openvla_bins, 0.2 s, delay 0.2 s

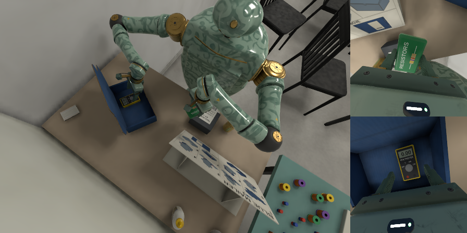R -251 -135 907, -39 47 79, -44 -85 29, 78. L 103 -36 766, -7 35 93, -47 -84 28, 59. Base. Camera 897, 7 -35 -93

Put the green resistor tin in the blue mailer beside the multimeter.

109 103 132 137 143 123 144 128 128 128 128 128 128 100 128 128 128
